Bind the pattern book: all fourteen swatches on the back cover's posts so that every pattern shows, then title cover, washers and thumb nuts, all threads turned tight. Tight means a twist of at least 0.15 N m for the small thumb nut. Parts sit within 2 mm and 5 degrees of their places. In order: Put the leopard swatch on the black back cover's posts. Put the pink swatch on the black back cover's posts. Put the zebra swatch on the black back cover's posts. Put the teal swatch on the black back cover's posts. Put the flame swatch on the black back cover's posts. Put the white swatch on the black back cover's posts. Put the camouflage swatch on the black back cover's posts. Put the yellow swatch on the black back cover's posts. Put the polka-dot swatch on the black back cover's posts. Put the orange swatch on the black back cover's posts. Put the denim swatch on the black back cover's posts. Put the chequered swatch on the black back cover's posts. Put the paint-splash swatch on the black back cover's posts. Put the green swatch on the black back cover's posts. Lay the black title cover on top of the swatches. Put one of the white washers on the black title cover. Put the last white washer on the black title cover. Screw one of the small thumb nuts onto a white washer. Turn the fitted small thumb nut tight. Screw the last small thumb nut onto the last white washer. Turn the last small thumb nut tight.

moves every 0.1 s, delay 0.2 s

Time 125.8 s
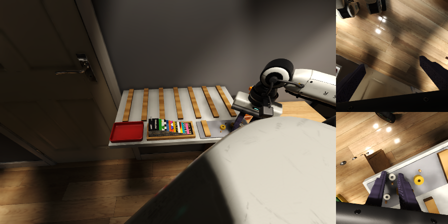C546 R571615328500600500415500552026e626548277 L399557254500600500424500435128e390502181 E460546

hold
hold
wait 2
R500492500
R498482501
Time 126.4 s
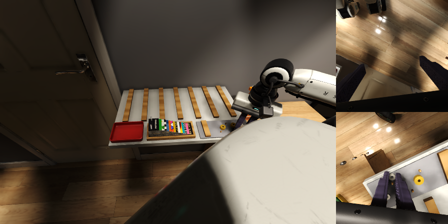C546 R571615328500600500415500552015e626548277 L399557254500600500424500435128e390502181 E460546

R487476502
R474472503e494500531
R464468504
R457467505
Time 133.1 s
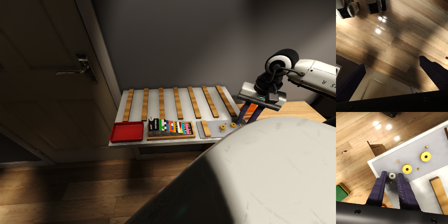C546 R579615339500600500415500552026e625548279 L399557254500600500424500435128e390502181 E460546

hold
R500500500500500500483
hold
hold
hold
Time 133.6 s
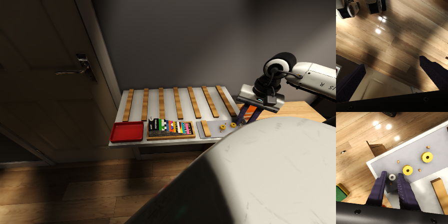C546 R579616339500600500415500552016e625548279 L399557254500600500424500435128e390502181 E460546

hold
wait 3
R499491500e500503500
R497481500e499503503
R485473498e498500511
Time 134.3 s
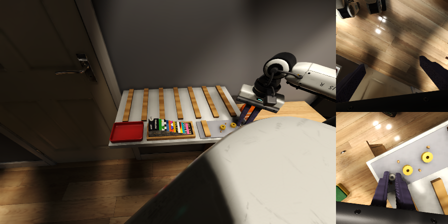C546 R579615339500600500415500552015e625548279 L399557254500600500424500435128e390502181 E460546

R470468497e495497524
R459466496e492494534
R452468494e486492543
R446479493e480489549
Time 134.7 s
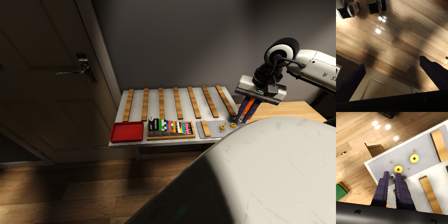C546 R570602338500600501415500552015e623547289 L399557254500600500424500435128e390502181 E460546

R442490493
R439497493
R438500493
R438502493
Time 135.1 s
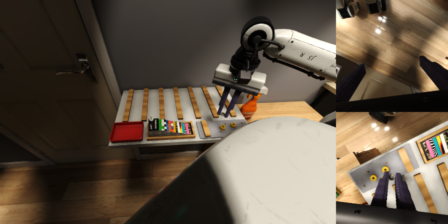C546 R545594335501600500415501552015e611541312 L399557254500600500424500435128e390502181 E460546

R438502494
R438501494
R438501493e444485531
R439501493e441488525
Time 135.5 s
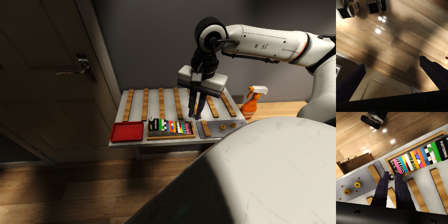C546 R514594331501600500415501552015e588535332 L399557254500600500424500435128e390502181 E460546

R442501495e443493519
R454502496e456495511
R469501498
R484500499
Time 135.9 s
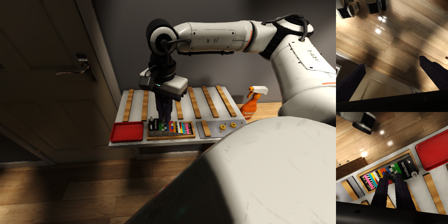C546 R492595329501600500414501552015e564531341 L399557254500600500424500435128e390502181 E460546

hold
hold
hold
hold
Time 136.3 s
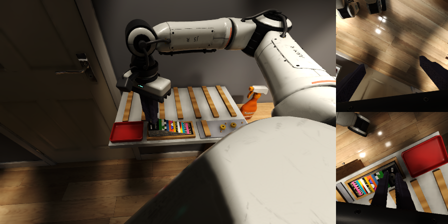C546 R486595328500600500415500552015e560530342 L399557254500600500424500435128e390502181 E460546

hold
R498503497
R496506494
R497506495
R499504497
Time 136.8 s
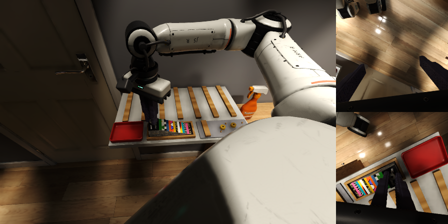C546 R485596327500600500415500552015e559530342 L399557254500600500424500435128e390502181 E460546

R500504499
R500505500
R499506500
R500508500
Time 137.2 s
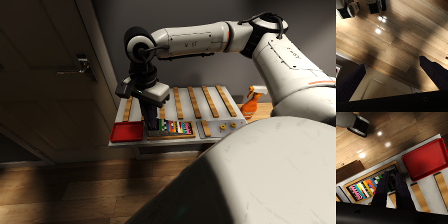C546 R485598326500600500415500552015e558531342 L399557254500600500424500435128e390502181 E460546

R500510500
R500509500500500500511
R500505500
hold
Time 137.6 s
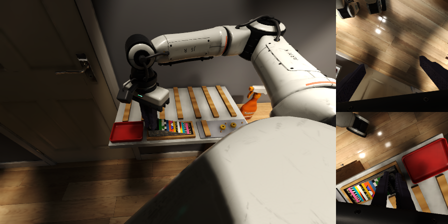C546 R485602326500600500415500552015e558533342 L399557254500600500424500435128e390502181 E460546

hold
hold
hold
hold
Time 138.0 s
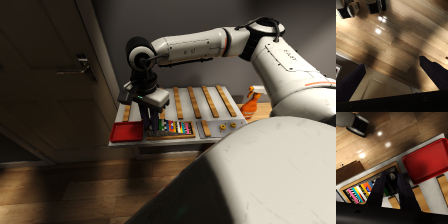C546 R485602326500600500415500552026e558533342 L399557254500600500424500435128e390502181 E460546

hold
R500490500
R501481500500498500512
R510478501500496500500
R522481503500494500500
R538489505500492500500
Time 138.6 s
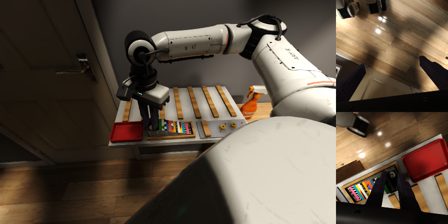C546 R487596326500600500413500549026e561531342 L399557254500600500424500435128e390502181 E460546

R552498507500491500500
R558502507500490500500
R559502507500490499500
R559502507500491499500
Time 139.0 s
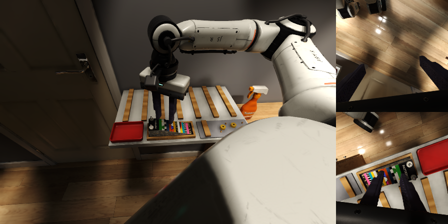C546 R508593329499600500407499537038e583533335 L399557254500600500424500435128e390502181 E460546

R559504507499491499500
R559507507499491499500
R557511507500491499500
R554519507500491499500e534514452
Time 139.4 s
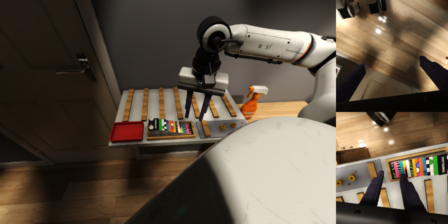C546 R531594332499600500403499525038e607539317 L399557254500600500424500435128e390502181 E460546

R548524506500492498500e528512456
R536521505500494499500e517508467
R524515503500496499500
R512508502501498499500
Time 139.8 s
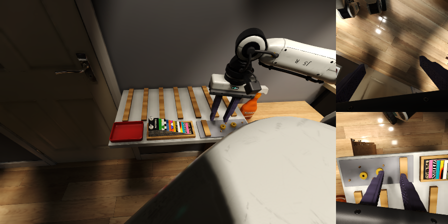C546 R553603334499600500401499512038e620544298 L399556254500600500424500435128e390502181 E460546

hold
hold
hold
hold
